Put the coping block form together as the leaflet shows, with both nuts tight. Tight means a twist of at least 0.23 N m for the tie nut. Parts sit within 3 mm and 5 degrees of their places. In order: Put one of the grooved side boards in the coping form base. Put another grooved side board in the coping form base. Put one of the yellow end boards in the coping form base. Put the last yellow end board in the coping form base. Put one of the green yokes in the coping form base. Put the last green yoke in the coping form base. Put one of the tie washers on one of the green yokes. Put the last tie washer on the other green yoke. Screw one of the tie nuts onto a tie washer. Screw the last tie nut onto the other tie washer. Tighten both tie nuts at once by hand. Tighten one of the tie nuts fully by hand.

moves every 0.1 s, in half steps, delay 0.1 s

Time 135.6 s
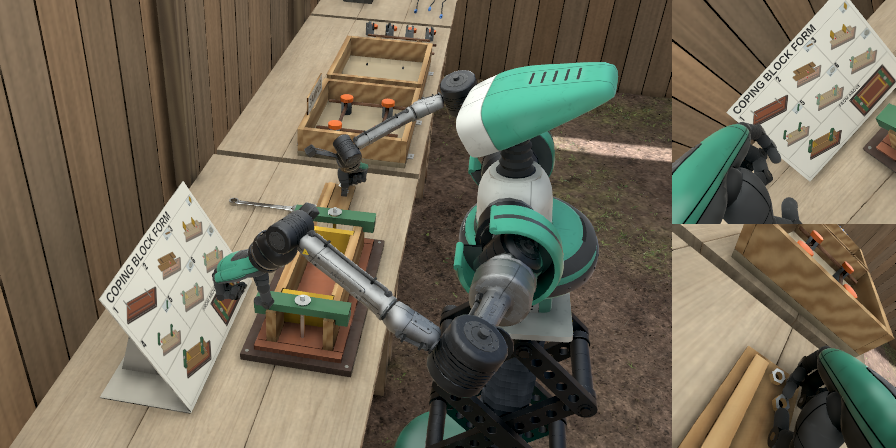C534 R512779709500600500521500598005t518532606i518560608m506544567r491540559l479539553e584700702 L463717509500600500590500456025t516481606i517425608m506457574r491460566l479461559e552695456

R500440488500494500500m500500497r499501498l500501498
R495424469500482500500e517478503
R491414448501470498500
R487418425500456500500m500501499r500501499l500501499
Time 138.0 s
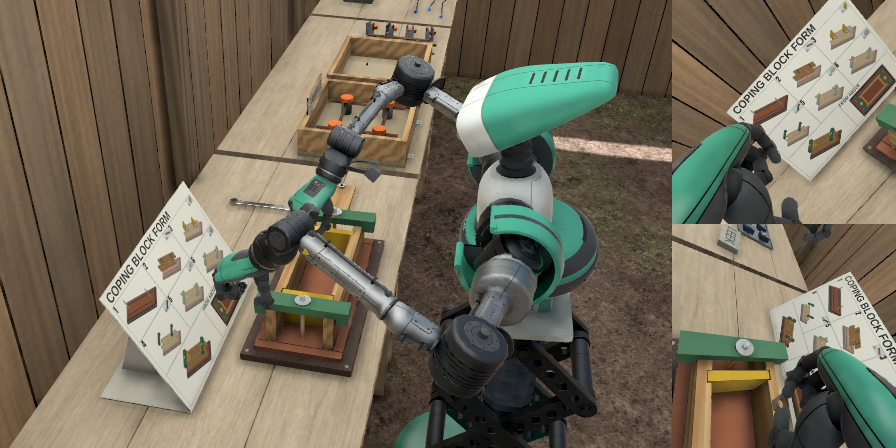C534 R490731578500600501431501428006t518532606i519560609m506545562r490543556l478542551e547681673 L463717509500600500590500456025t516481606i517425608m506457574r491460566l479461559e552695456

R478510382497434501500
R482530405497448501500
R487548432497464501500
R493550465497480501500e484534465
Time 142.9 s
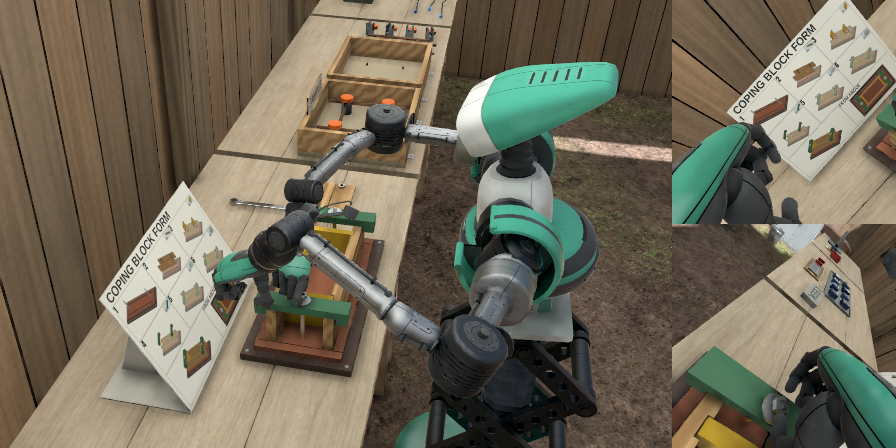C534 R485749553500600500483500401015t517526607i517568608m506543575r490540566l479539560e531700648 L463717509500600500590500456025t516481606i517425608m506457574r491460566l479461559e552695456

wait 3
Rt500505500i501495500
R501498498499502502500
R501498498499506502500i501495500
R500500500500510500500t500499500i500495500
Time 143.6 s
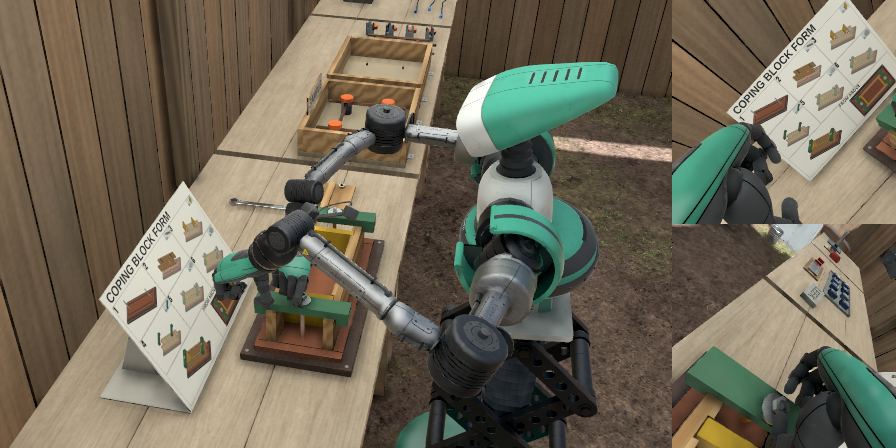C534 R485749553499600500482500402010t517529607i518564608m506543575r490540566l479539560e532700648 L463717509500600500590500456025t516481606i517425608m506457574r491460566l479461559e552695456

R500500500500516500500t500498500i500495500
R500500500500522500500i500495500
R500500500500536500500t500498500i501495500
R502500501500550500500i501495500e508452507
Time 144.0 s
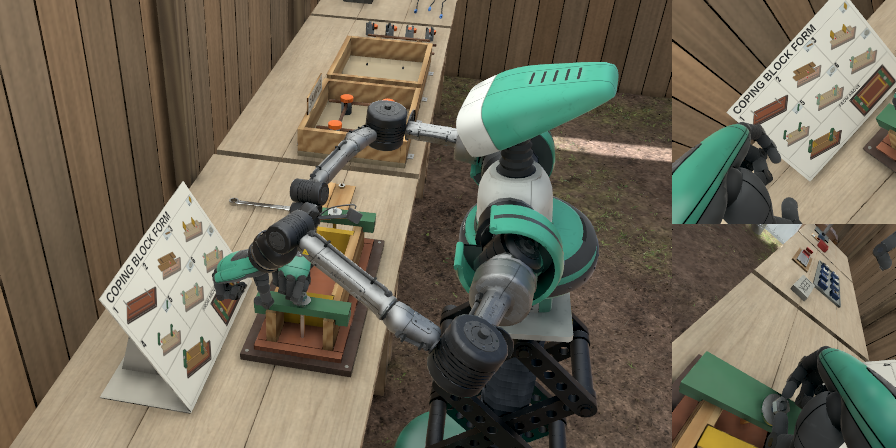C534 R485749553500600500471500404009t517528607i518559608m506543574r490540566l479539560e532698649 L463717509500600500590500456025t516481606i517425608m506457574r491460566l479461559e552695456

R501498503500566500500t500502499i500499499
R501500505501578498500t501505498i501496497m500500498r500500499l500500499e503464490
R501500505501586498500t501508497i501494495m500500497r500500497l501500497
R501500505500590500500t501508497i502491495
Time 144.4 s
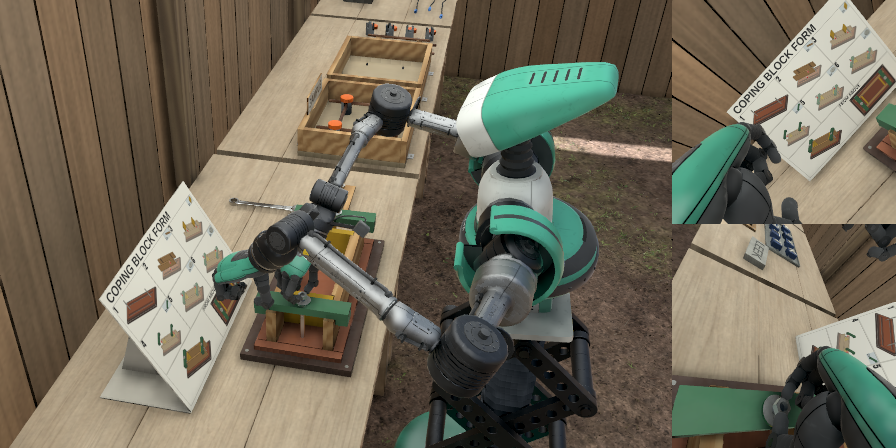C534 R485749553500600500431500428007t517529606i518559609m506543574r490540566l479539559e533688649 L463717508500600500590500456025t516481606i517425608m506457574r491460566l479461559e552695456

R501500503500590500500t500506497m500500497r500500497
R502500501500590500500m500500497r500500497l501500497
R500500500502590501500m500500497e491512434
R500500500502586501500m500500497r500500497e486544433
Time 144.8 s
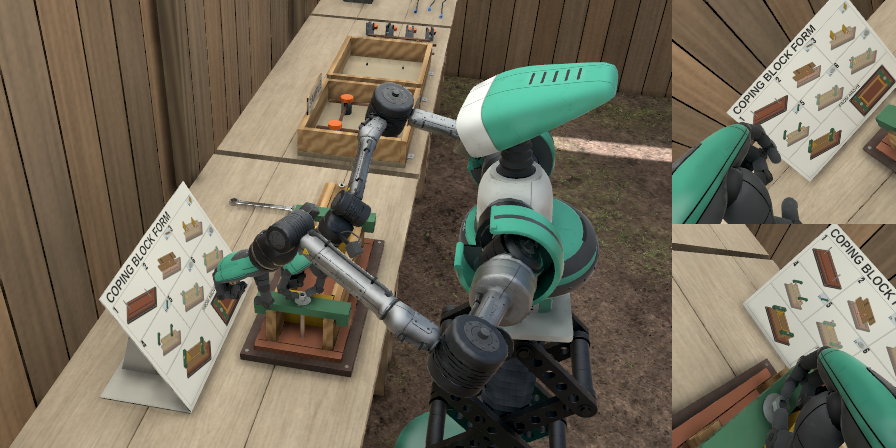C534 R486749554500600499401500485005t519531606i519559609m506543570r490540562l479539556e532684639 L463716509500600500590500456025t516481606i517425608m506457574r491460566l479461559e552695456

R499500502501556498500m500500497r500500497l500500498e490544459
R499502502501522498500
Rm500500497r500501497l500501498
hold
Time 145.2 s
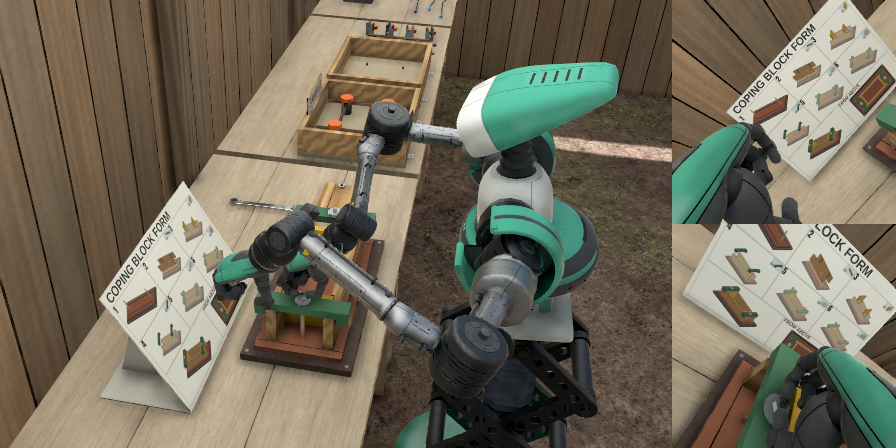C534 R486749554499600499404500526005t518531607i519559609m506543567r491540559l479539553e530691631 L463717509500600500590500456025t516481606i517425608m506457574r491460566l479461559e552695456

Rt499503499i500493496
Rt500501499i500497498m500500501r500500501e498510499
Rt500499500i500501500r500499501l500499501
Re497514501
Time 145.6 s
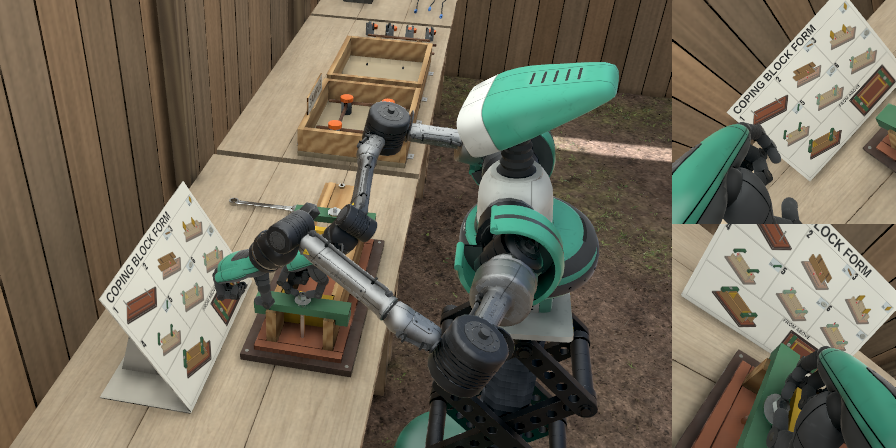C534 R486749554499600500404499527005t518531607i519559609m506543565r491541558l479540552e530692631 L463716508500600500590500456025t516481606i517425608m506457574r491460566l479461559e552695456

Rt500498500i500503500
Rt500497500i500503500
Rt500494502i500506500m500500501r500500501l500500501
Rt499493500i499507499m500500505r500500502l500500502
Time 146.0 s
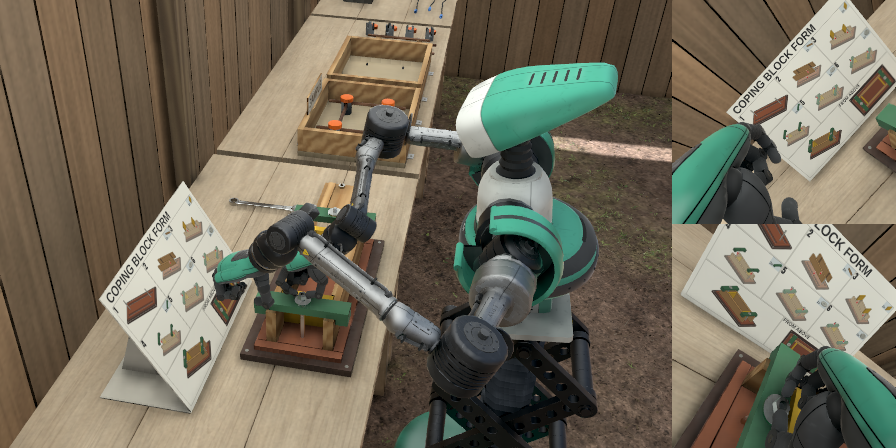C534 R486749554500600500404500527009t519529607i519562609m506543566r491540558l479539553e530693631 L463717509500600500590500456025t516481606i517425608m506457574r491460566l479461559e552696456

Rm500500506r499501505l500501504
Rt499500499m500500506l500500504
R500496500t499503500i499500500r500500503
R500480500m500500502r500500502l500499502e500502500
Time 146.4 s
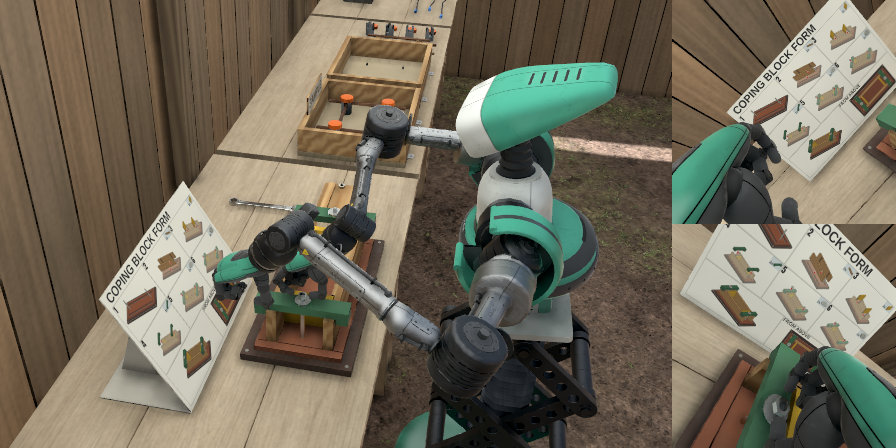C534 R486749554500600500404500527017t518524607i518568608m506543572r490540563l478539557e530693631 L463717509500600500590500456025t516481606i517425608m506457574r491460566l479461559e552695456

R502462504t500502500r500500502l500500502
R506456532500490500500m500500501r500500502
R511460567500478500500
R514472602500470500500r500500501
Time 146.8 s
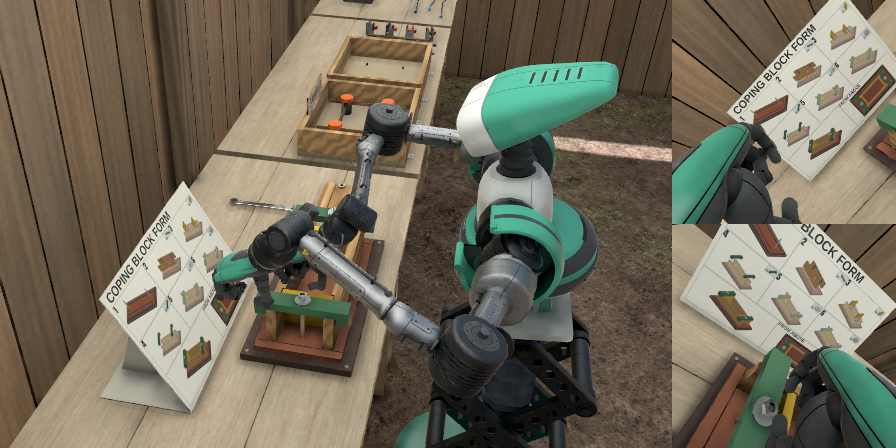C534 R486742559500600500402500522014t517526607i517567608m506543574r490540565l478539559e531691640 L463717508500600500590500456025t516481606i517425608m506457574r491460566l479461559e552695456

R518486621500464500500e538500646
R522496627498460499500e558504652
R522500627499458497500
R522502627501458498500
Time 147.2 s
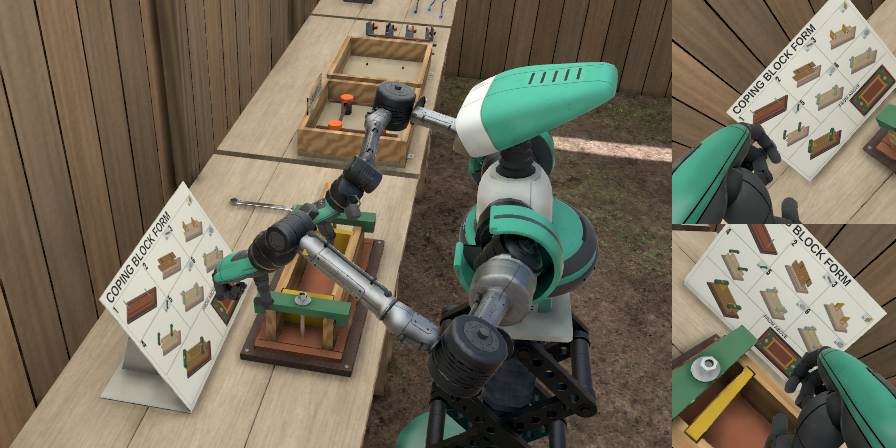C534 R490739584499600499400499494014t517526607i517567608m506543574r490540566l478539559e543692672 L463717509500600500590500456025t516481606i517425608m506457574r491460566l479461559e552695456

R520506629500460500500
R519506631500460500500
R519506631501460498500e621518587
R519506628501460498500e615514565
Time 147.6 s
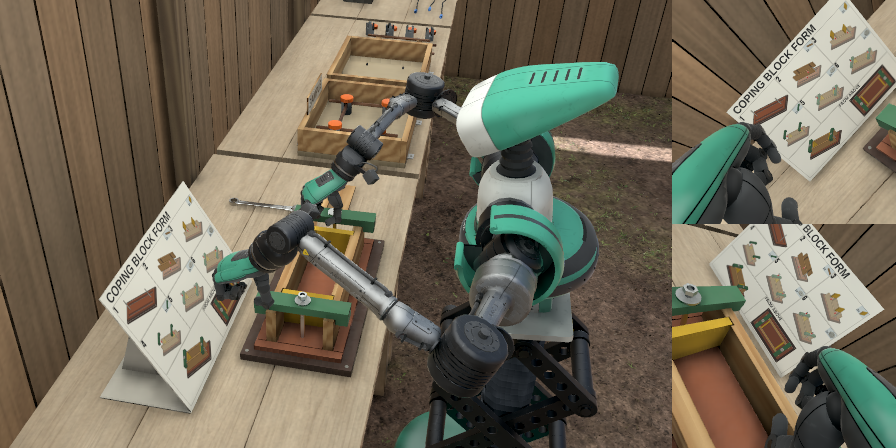C534 R494740608499600499405499468014t517526607i517567608m506543574r490540566l478539559e560697691 L463717509500600500590500456025t516481606i517425608m506457574r491460566l479461559e552695456

R517506627500460500500e610520550
R518506630500460500500e599514534
R518506630502460501500
R518504630502458501500
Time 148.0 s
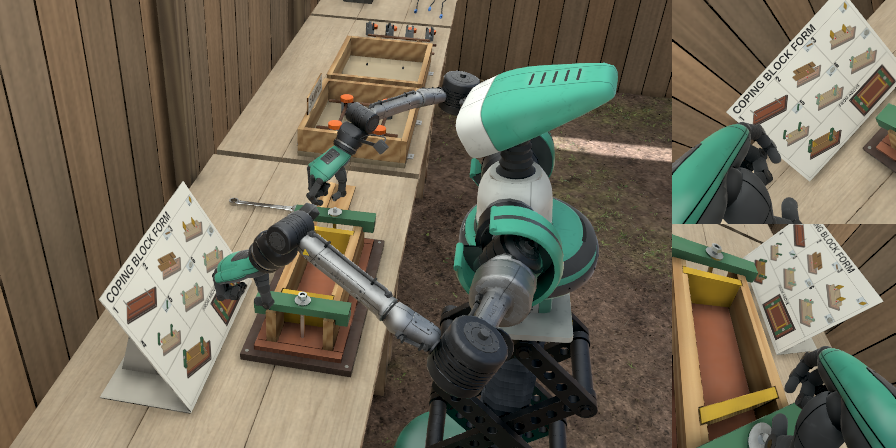C534 R499742640500600499421499439014t517526607i517567608m506543574r490540566l478539559e589701703 L463716509500600500590500456025t516481606i517425608m506457574r491460566l479461559e552695456

R520510629501458498500
R519508628501458498500
R517506627503458499500
R519506628503458499500
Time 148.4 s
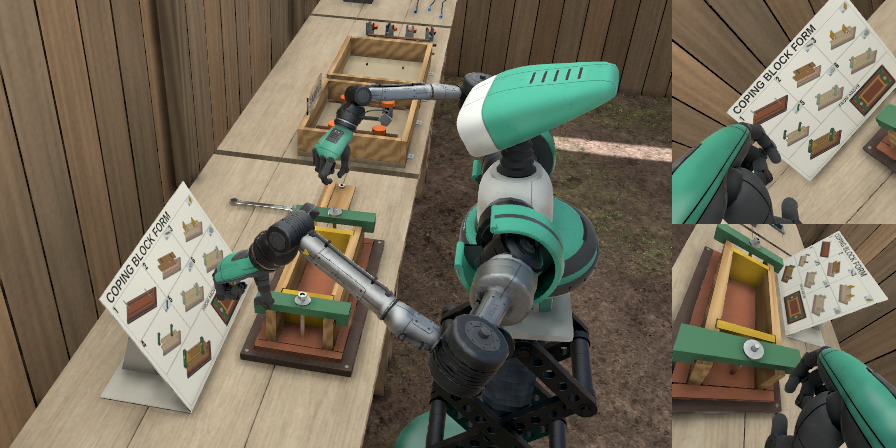C534 R503743668500600499443499418014t517526607i517567608m506543574r490540566l478539559e596703704 L463717509500600500590500456025t516481606i517425608m506457574r491460566l479461559e552695456

R519510628501458498500
R518516625501458498500
R517526622503460499500e456502495
R516544617503462499500e450502491
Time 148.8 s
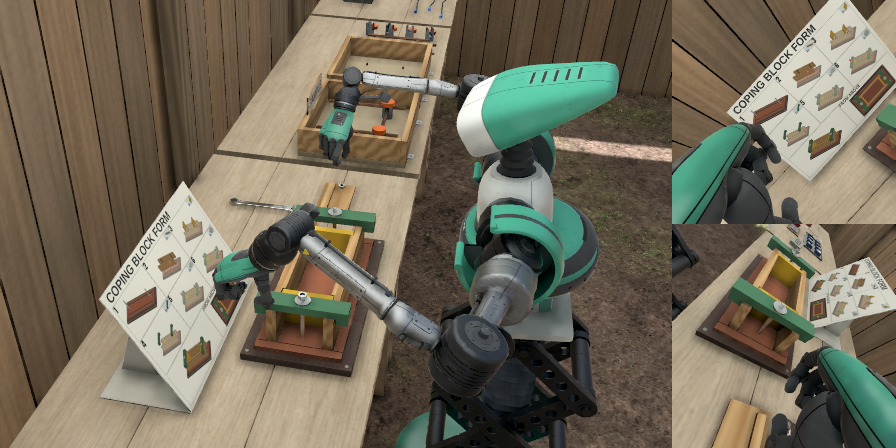C534 R507745692500600499467499406014t517526607i517567608m506543574r490540566l478539559e593703704 L463717509500600500590500456025t516481606i517425608m506457574r491460566l479461559e552695456

R515560607503464499500
R511574579503472499500
R506578548504482498500
R504566521
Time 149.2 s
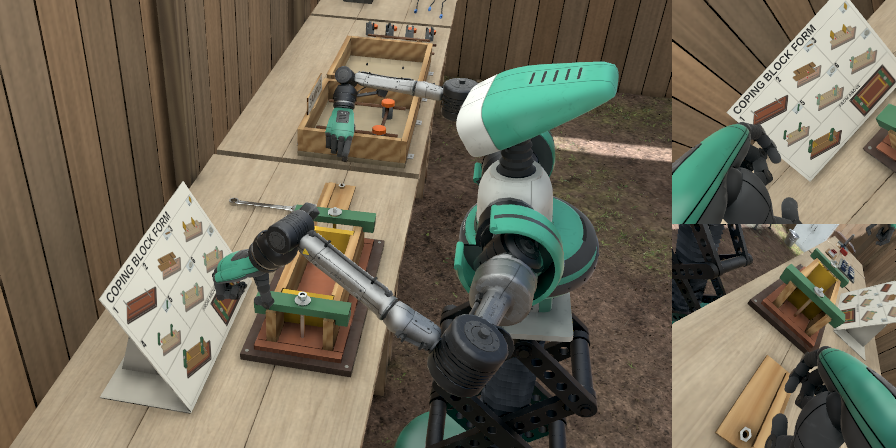C534 R511757714499600498490498400014t517526607i517567608m506543574r490540566l478539559e582706702 L463717509500600500590500456025t516481606i517425608m506457574r491460566l479461559e552695456

R501548505
R502526501
hold
hold
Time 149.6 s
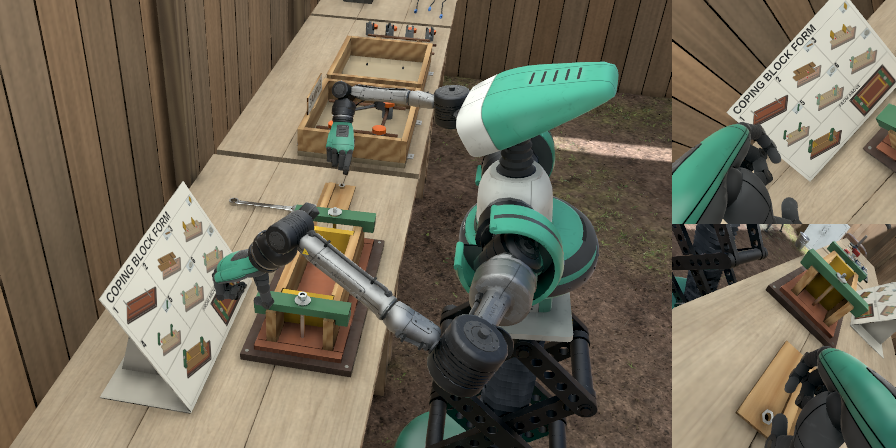C534 R511768717500600500494500400014t517526607i517567608m506543574r490540566l478539559e579709700 L463717509500600500590500456025t516481606i517425608m506457574r491460566l479461559e552695456

hold
hold
R491516499500498500500
R483536501500496500500
R483550501
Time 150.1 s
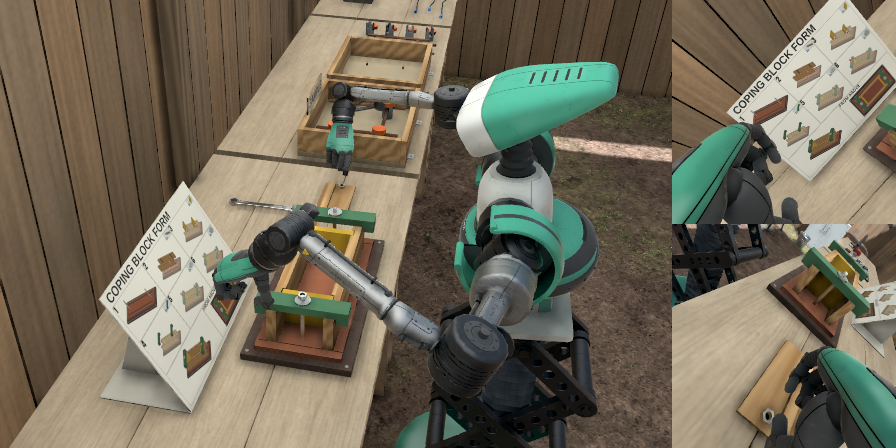C534 R511769717500600500494500400014t517526607i517567608m506543574r490540566l478539559e578710700 L463717509500600500590500456025t516481606i517425608m506457574r491460566l479461559e552695456

R490552501500498500500
R497542501
R500530500
R500514500
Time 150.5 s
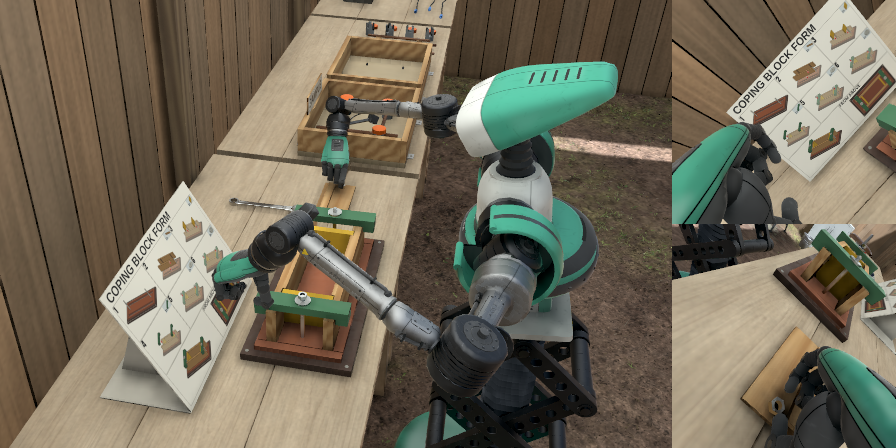C534 R508780717500600500496500400014t517526607i517567608m506543574r490540566l478539559e570715696 L463717509500600500590500456025t516481606i517425608m506457574r491460566l479461559e552695456

hold
hold
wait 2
Rt500505500i500495500
hold
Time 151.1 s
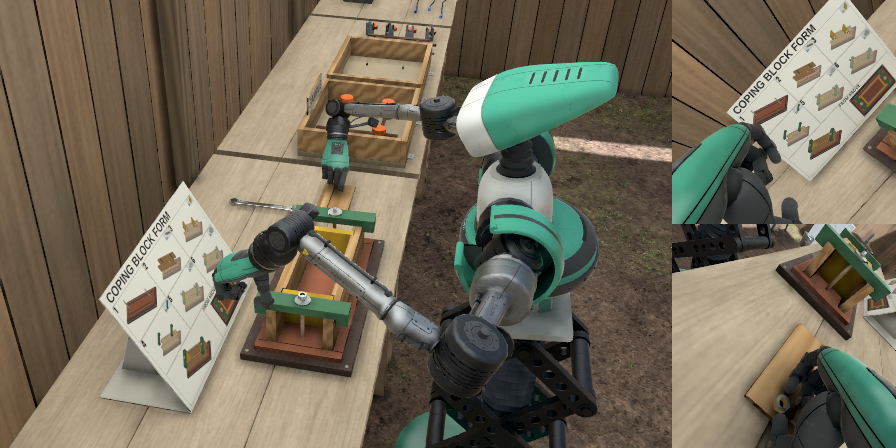C534 R508782717500600500496500400013t517527607i517567608m506543574r490540566l478539559e570715696 L463717509500600500590500456025t516481606i517425608m506457574r491460566l479461559e552695456

Ri501495500
Ri501495500
Rt500501500i501495500
Rt500502500i500495500
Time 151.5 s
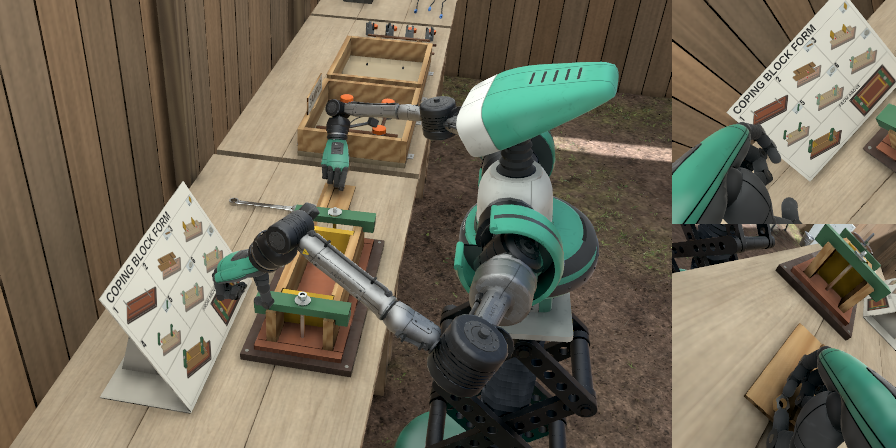C534 R508782717500600500496500400006t517531607i518561608m506543574r490540566l478539559e570715696 L463717509500600500590500456025t516481606i517425608m506457574r491460566l479461559e552695456

Rt500501500i500499500
Rt500501498i500498498
Rt501503497i501496497m500500497r500500497l501500498
hold
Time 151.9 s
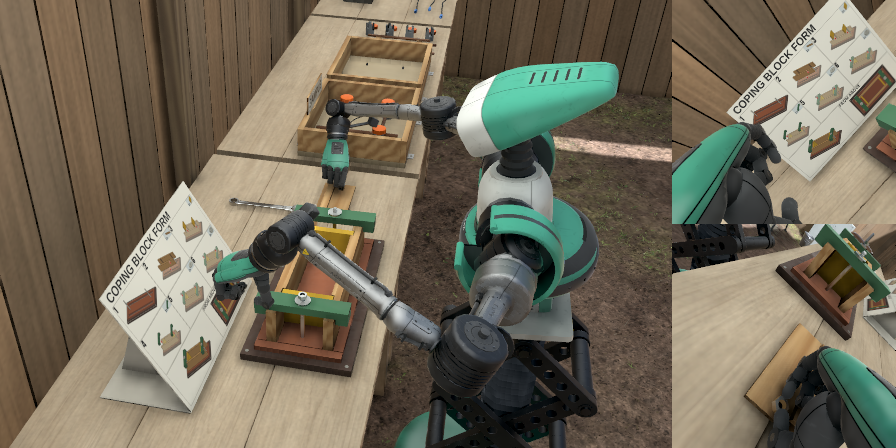C534 R508782717500600500496500400005t517532606i518559608m506543574r490540565l478539559e570715696 L463717509500600500590500456025t516481606i517425608m506457574r491460566l479461559e552695456

Rt500505498i501494498m500500497r500500497l501500497
Ri501493497m500500497r500500497
Ri501492497m500500497r500500497l500500498
Rt500506497m500500497r500500497l500500498
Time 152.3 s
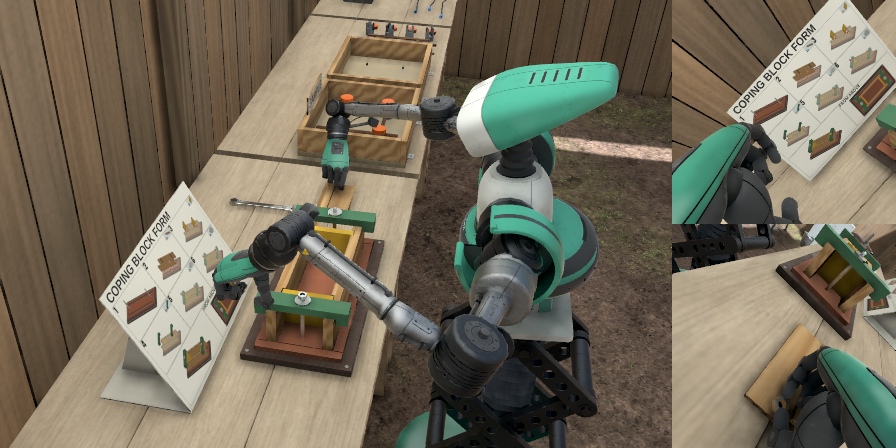C534 R508781717500600500496500400005t518532607i518560608m507543570r490540562l479539556e570715696 L463717509500600500590500456025t516481606i517425608m506457574r491460566l479461559e552695456

R500494500
R500482500m500500497r500501497l501501498
R500468493500498500500
R500456477500496500500i502492496m500500497l500501498e526474515
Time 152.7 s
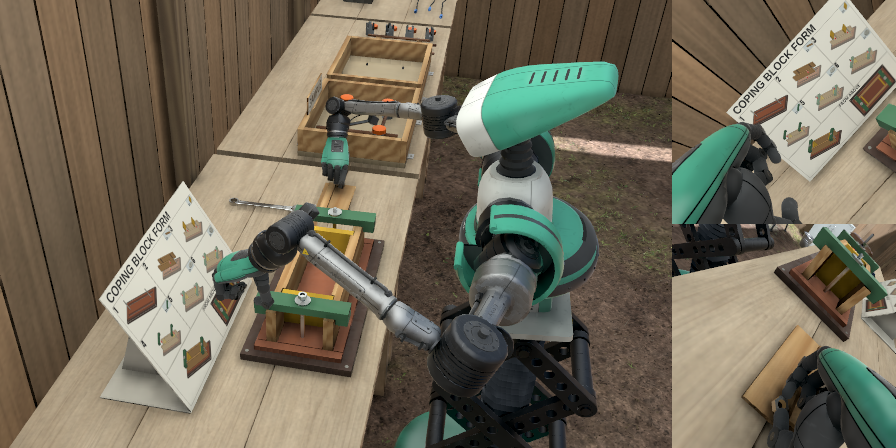C534 R508778716500600500497500400005t518532607i518559609m507543566r490541558l479540554e572714697 L463717509500600500590500456025t516481606i517425608m506457574r491460566l479461559e552695456

R499448455500490500500m500501497r500501498l500501498e531470519
R499442432498486499500e535474516
R497440412498482499500e528478512
R496438402499478502500m500501499r499501499l500501499
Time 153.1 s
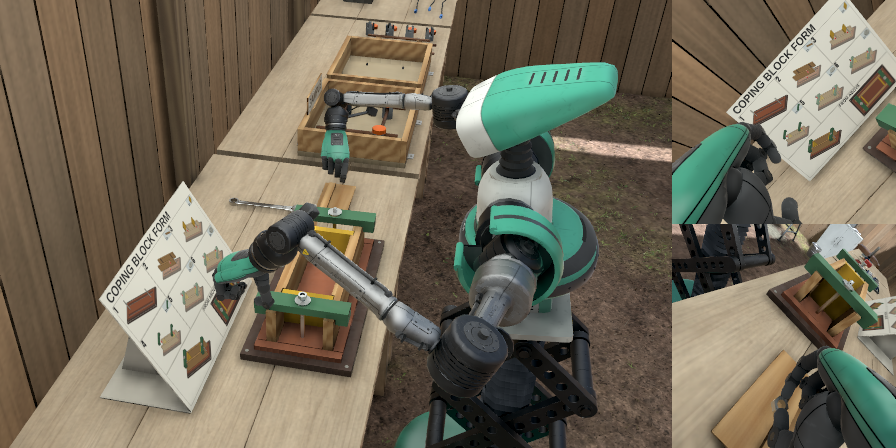C534 R507766703500600500507500400005t518532607i519559609m507544563r491542557l479541552e579708700 L463717509500600500590500456025t516481606i517425608m506457574r491460566l479461559e552695456

R496438395499476502500
R497442393498478499500
R495444392498476499500
R495444392498476499500e476484493
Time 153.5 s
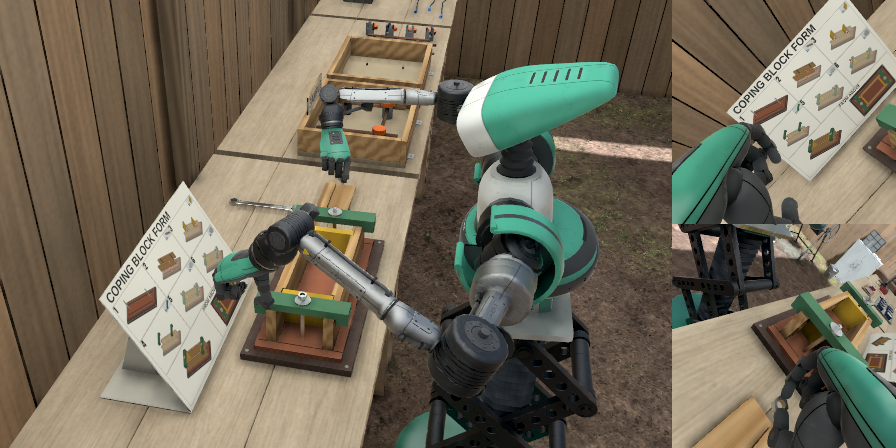C534 R507755683500600501522501402005t518532607i519559609m507545563r490542556l478542551e580706701 L463717509500600500590500456025t516481606i517425608m506457574r491460566l479461559e552695456

R496446390498476499500e469482489
R496446390498476499500e463486485
R496448390498476499500e454484479
R496454390498476499500
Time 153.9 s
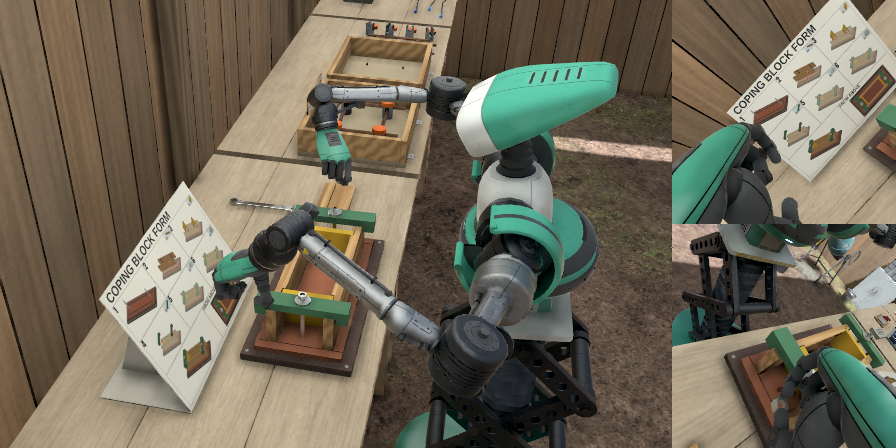C534 R506743659500600500539500408005t518532607i519559609m507545563r490542556l478542551e574702699 L463717509500600500590500456025t516481606i517425608m506457574r491460566l479461559e552695456

R495464399498478499500
R497480412497482501500
R499500436499488502500
R500518469500494500500
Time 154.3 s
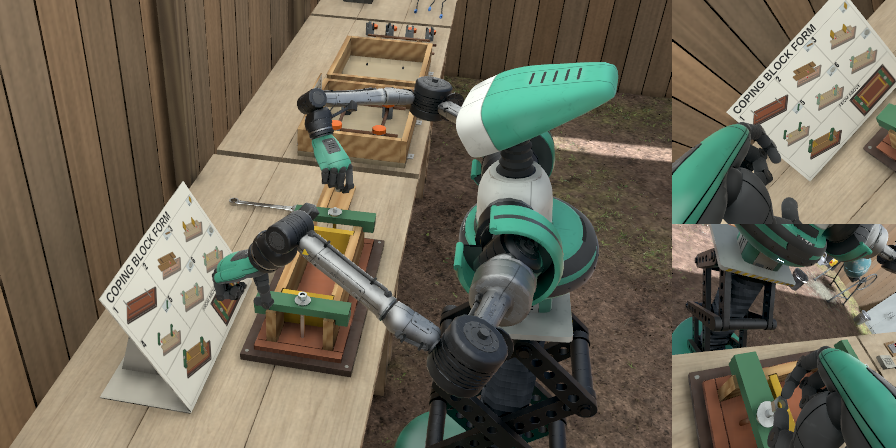C534 R505737638500600500553500415005t518532607i519559609m507545563r490542556l478542551e562701692 L463717508500600500590500456025t516481606i517425608m506457574r491460566l479461559e552695456

R500522493
R500514500
R502504501
hold
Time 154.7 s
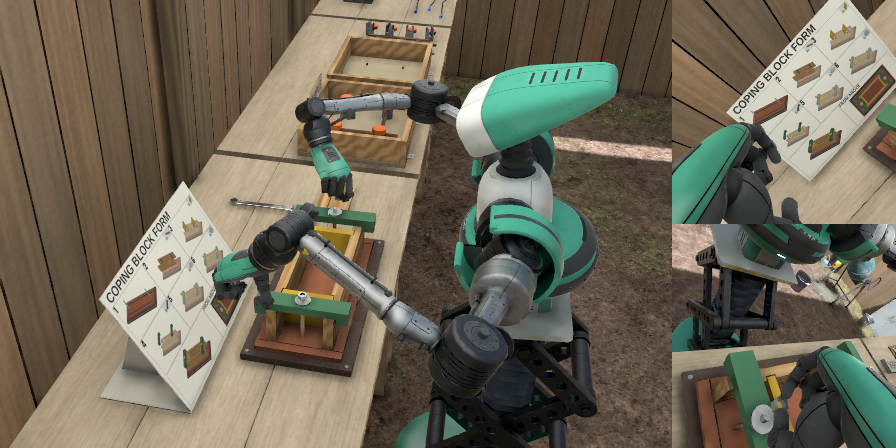C534 R505741637500600500554500416005t518532607i519559609m507545563r490542556l478542551e561702692 L463717509500600500590500456025t516481606i517425608m506457574r491460566l479461559e552695456

hold
R493514500500498496500
R487530502501498491500e480504486
R490534501501500491500
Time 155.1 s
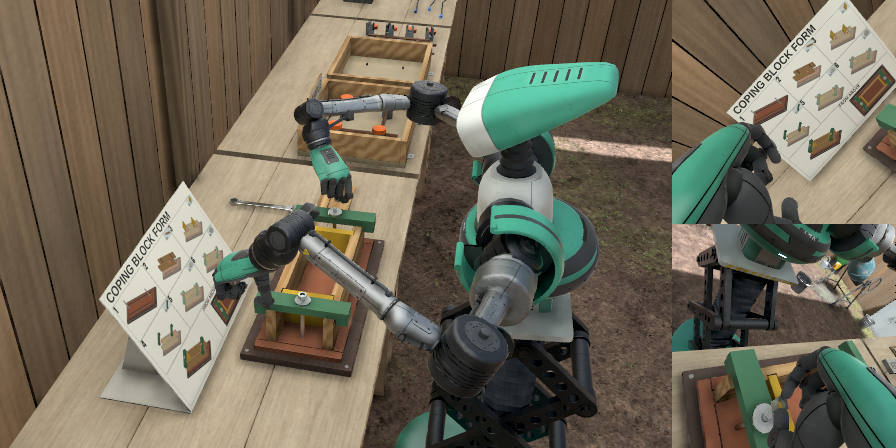C534 R504744637503600500555498416005t518532607i519559609m507545563r490542556l478542551e559703690 L463717509500600500590500456025t516481606i517425608m506457574r491460566l479461559e552695456

R494528499
R498522499
R502514501
R502510501
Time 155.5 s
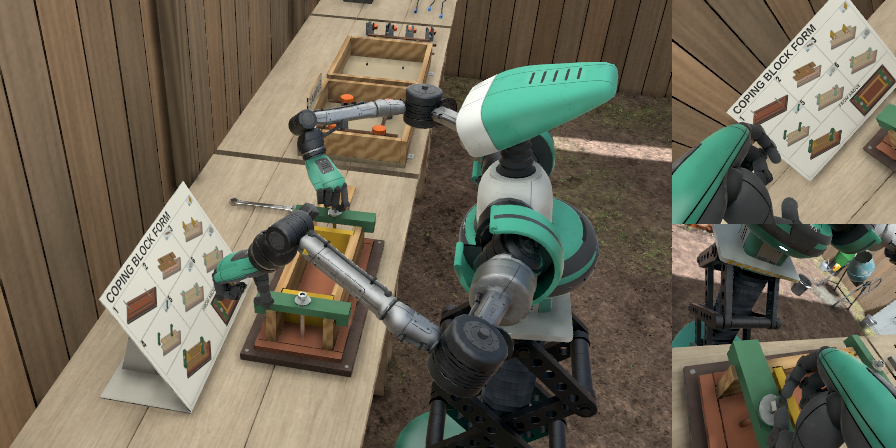C534 R503748637505600500554497416005t517532606i519560609m507545563r490542556l478542551e558704689 L463717509500600500590500456025t516481606i517425608m506457574r491460566l479461559e552695456

hold
hold
R500504500501520498500
R500504500501544498500
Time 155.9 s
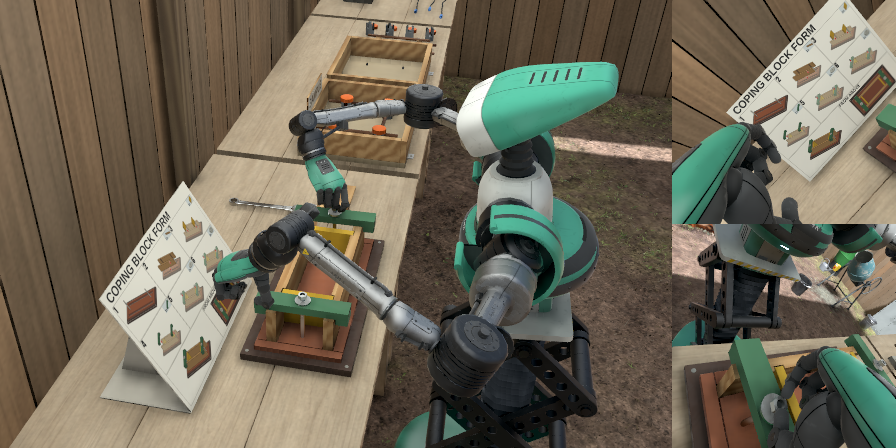C534 R503748637505600500553498415005t518532607i519559609m507545563r490542556l478542551e558704689 L463717509500600500590500456025t516481606i517425608m506457574r491460566l479461559e552695456

R499504502500572500500
R499504502500596500500e583494548
R501504503500608500500
R501504503500610500500
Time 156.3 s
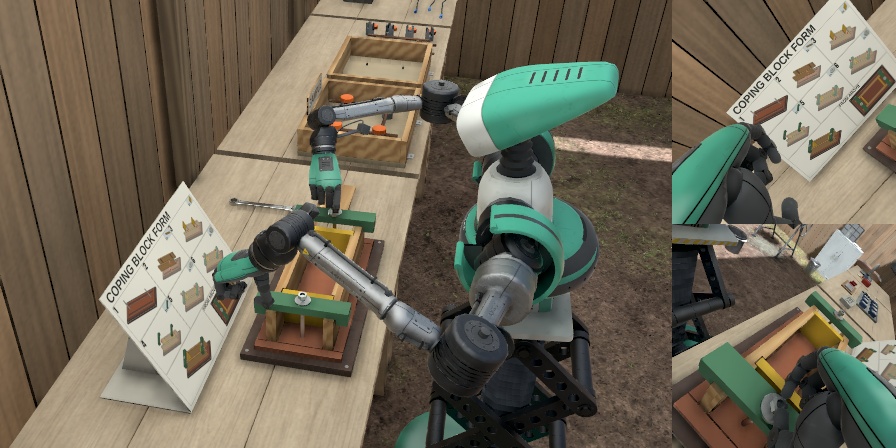C534 R502749638505600498488498401005t518532607i519559609m507545563r490542556l478542551e574704699 L463716509500600500590500456025t516481606i517425608m506457574r491460566l479461559e552695456

R501504503500606500500
R502504501497600501500
R501502498497568501500
R502502497497528501500
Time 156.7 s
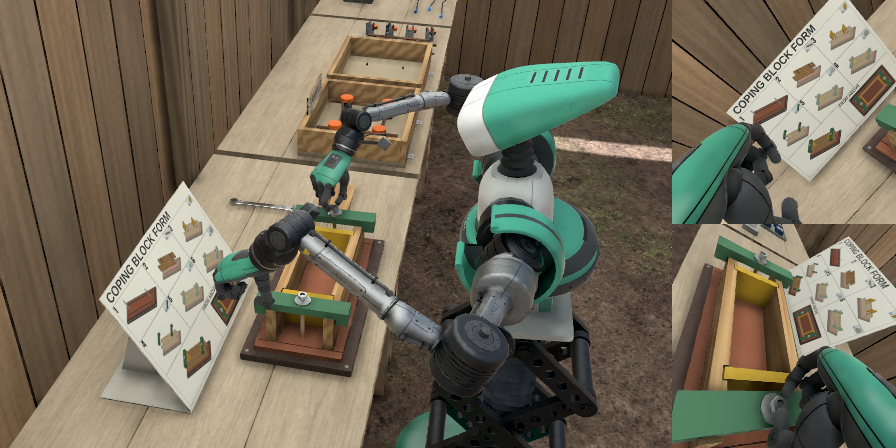C534 R502749638502600494428497430005t517532607i519559609m507545563r490542556l478542551e588703703 L463716509500600500590500456025t516481606i517425608m506457574r491460566l479461559e552695456

hold
R500502496
Rt501505498i500493496r500501500 L500500500t500499500i500502499
Rt500502499i500497498 L506506513500504500500i500501499
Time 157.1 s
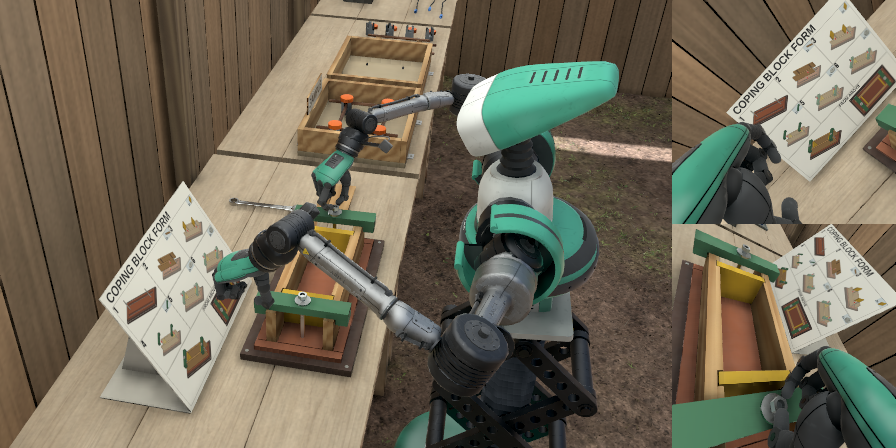C534 R502749638501600494427497432005t517532607i519559609m507545563r490542556l478542551e589703703 L463717509500600500590500456025t516481606i517425608m506457574r491460566l479461559e552695456

Rt500499500i501500500r500499500 L513516529500510500500t500498500i500503499m500500498r499500499l500499499
Ri500501500r500499500 L522526548500518500500t500497500i500503500m500500501r499500500l500500501
Rt500498500i500502500 L531536565500524500500t500499500i500501500m500499500l500500501
R499488497t501497500i500503500 L539544582500528500500t500501500i500500501m500500501r500500501
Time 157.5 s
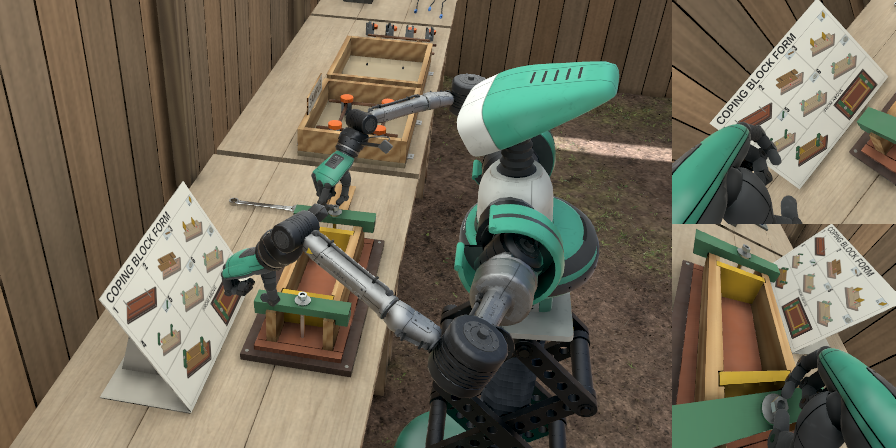C534 R502749638502600494427497432007t517531607i519560609m507545563r490542556l478542551e589703703 L468722519500600500584500446021t516479606i517428607m506457574r490460566l479461560e552696456

R501472498t500495500i500506500m500500501l500500501 L544550594500532500500t500501500
R500458500503490499500t500491501i499510500m500499505r500498503l500499501e496484500 L547552601500534500500t500499500i500503500m500500499r500500499l500500499
R502452501504478500500t499494500i498508499m500499506r500499506l501498505 L547552601500534500500t500497500i500502500m500500501r501500500l501500500
R502464501505468503500t500497500m500500506r500499505l500499503 L543546591500530500500i500502499m500500499r500500499l500500499
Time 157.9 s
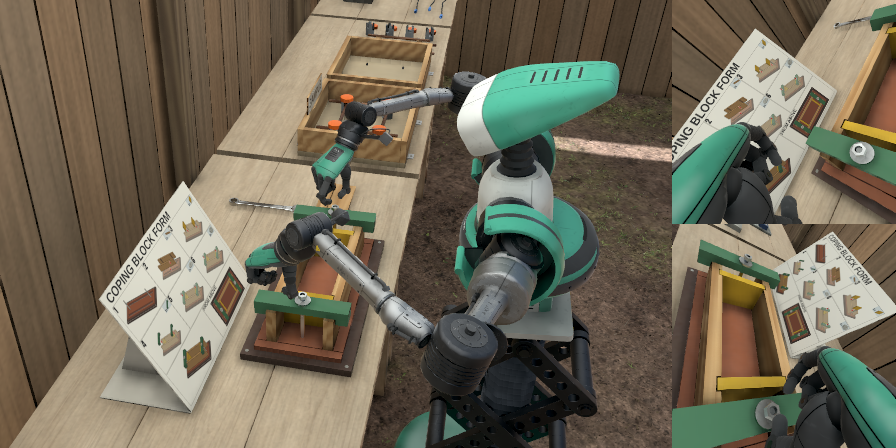C534 R502742638502600495430498428017t517524607i518568609m507544565r490541558l478541552e588701703 L476731537500600499570500429021t516479606i517429608m506456574r490460566l479461559e549696457

R502488501505462503500m500500506l501498505e488500500 L537542578501526498500t500499500i500500501m500500501r500500501l500500501e471490517
R502502501505466503500m500500505r500500502l500499504e481500496 L526530558503520499500i500502500m500500499r499500500l500499500
R500504500503476502500m500499504r500500502 L517520538502514501500i500500501m500500501l500500501
R501500498502486501500r500500502 L511510521t501500500
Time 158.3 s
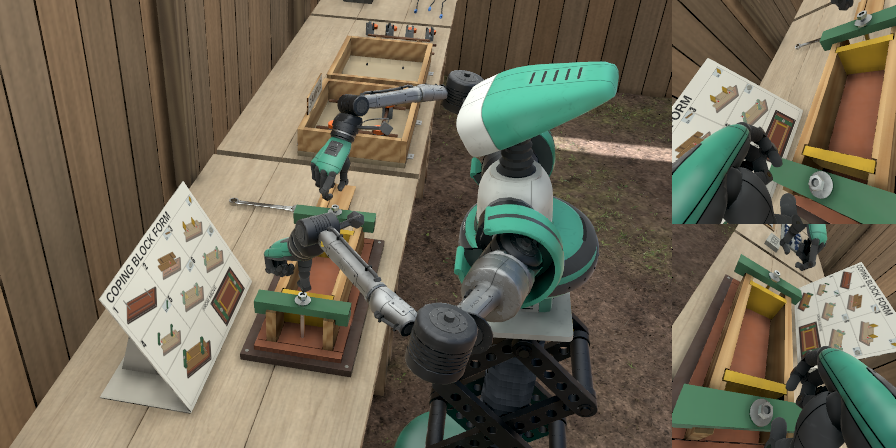C534 R503740638500600499450499413020t517523607i517570608m507544573r490540562l478539558e585700702 L484739552500600500557500418019t516477606i517430608m506456574r490460566l479461560e543694461

Rr500500502l501500502 L505500508500502500500i500499500
R502500501r500500502
Rr500500502
hold
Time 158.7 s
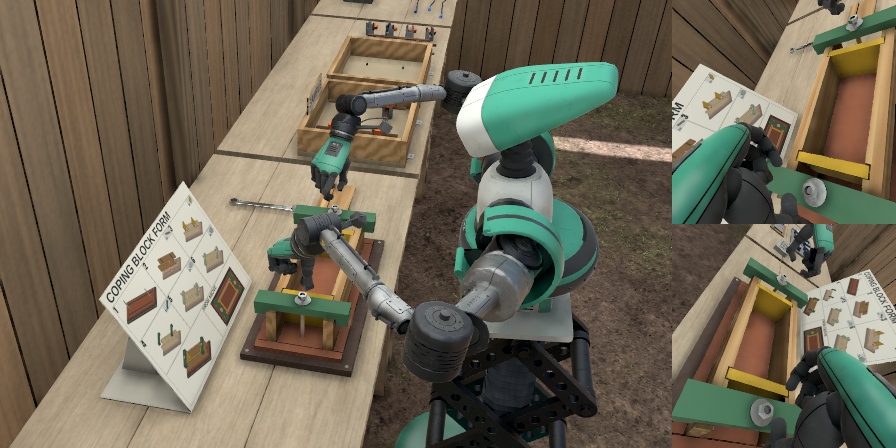C534 R503740638500600500454500411019t517523607i517570608m507543574r490540565l479539560e584700702 L485740554500600500555500417019t517477606i517430608m506456575r490460566l478461560e541694462

hold
R501502498500470500500t500501500 L501504498500470500500t500499500
R501506498500440500500 L503508495500440500500
R501508498500424500500 L505510496501422503500e498488503
R501508498500418500500 L504510498501416503500
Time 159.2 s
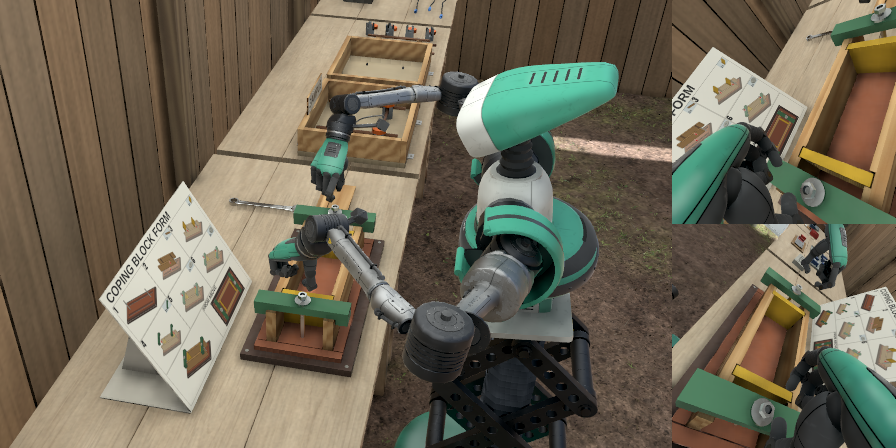C534 R503741638500600500474500403019t517523607i517570608m507543574r490540566l479539560e579701701 L485741554500600500571500430018t517476606i517430608m506456575r490460566l478461560e542694462

R501508498500416500500e432502469 L503510499499414502500
R499510497500416500500e431498463 L504510498500414500500
R499510497502416501500e431500459 L504510498499414502500
R501510498502414501500e435502456 L505512499499416502500
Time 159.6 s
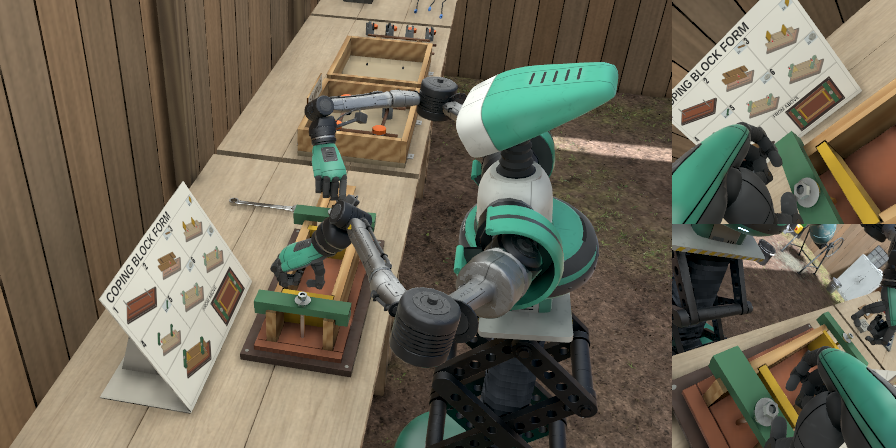C534 R503743638500600499542500409019t517523607i517570608m507543574r490540566l479539560e562702692 L486744553500600501600500493018t517476606i517430608m506456575r490460566l478461560e533688470

R503512499500414500500e442502456 L505514499500416500500
R501516498500416500500e450502456 L505516499500416500500
R501518498502420501500e456488460 L504518500500418500500
R503522499502424501500e466466463 L505520503498424499500e460490570
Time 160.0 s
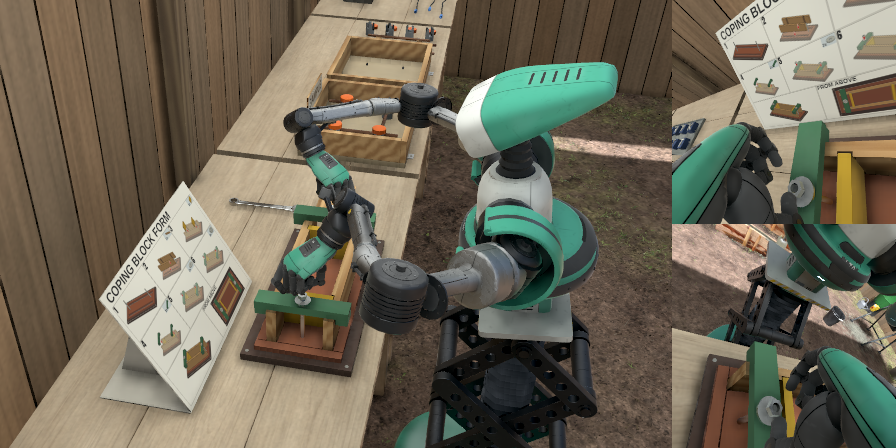C534 R503745637500600499584500445019t517524607i517570608m507543574r490540566l479539560e553702685 L487747552500600501589500546018t517476606i517430608m506456575r490460566l478461560e524685480

R503520499500438500500e475458471 L504520500498436499500e471476560
R502510501500454500500e484460476 L502510501499452502500e487464548
R503508502500474500500e491480488 L503508499500474500500e494478529
L502500501500492500500
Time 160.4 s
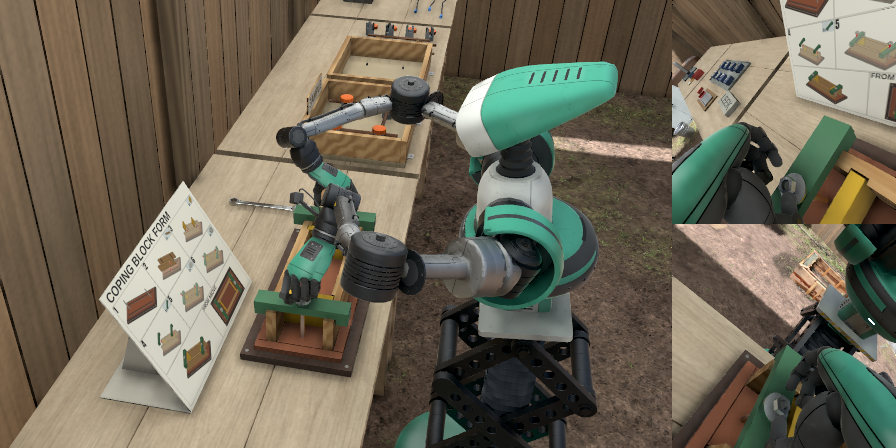C534 R503749637500600500599500489019t517524607i517570608m507543574r490540566l479539560e548695679 L487751553500600500558500581018t517476606i517430608m506456575r490460566l478461560e518681493

hold
hold
R500500496502502501500t500503500i500497500 L501500498500504500500t500498500i500503500
R501500494502504501500t500505500i500495500e498490496 L501502498500506500500t500495500i500505500
